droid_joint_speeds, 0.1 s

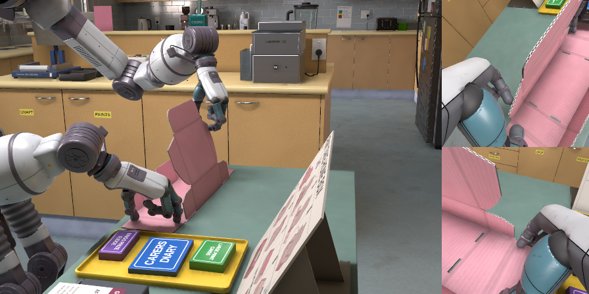R joints 1 15 7 119 36 -68 11, 512 -232 803, 1 42 -91, 100 -4 0, 54, tips 21 7 153, 21 109 154, 8 54 93. L joints 44 35 -36 114 52 -90 9, 576 115 937, -24 8 -97, -73 64 24, 23, tips 24 -28 134, 25 -89 135, 9 -54 93. Torso joints 539. Base. Camera 820 -1329 1269, -13 96 -26, 99 13 -2

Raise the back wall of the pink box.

[0.00, 0.00, 0.00, 0.01, 0.00, 0.00, 0.00, 0.67, 0.008, 0.016, -0.001, 0.000, 0.000, 0.000, 0.000, 0.000, 0.000, 0.34, -0.26, -0.08, -0.57, 0.00, 0.03, -0.21, 0.81, 0.000, 0.000, 0.000, 0.000, 0.000, 0.000, 0.000, 0.000, 0.000, 0.000, 0.000, 0.000, 0.00]
